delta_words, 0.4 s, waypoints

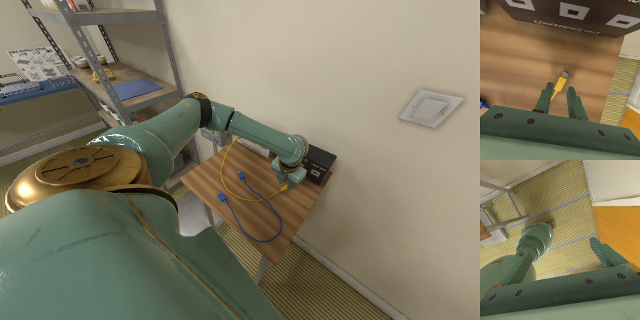R 419 194 -231, 0 100 0, 65 0 -76, 110. L 179 508 385, 13 98 13, 70 0 -72, 28. Base. Head 49 45. Camera 554, 0 70 71, 100 0 0

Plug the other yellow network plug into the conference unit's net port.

R right 0 L right 2 down 12 away 2 cw 13 tipleft 1 B500500500
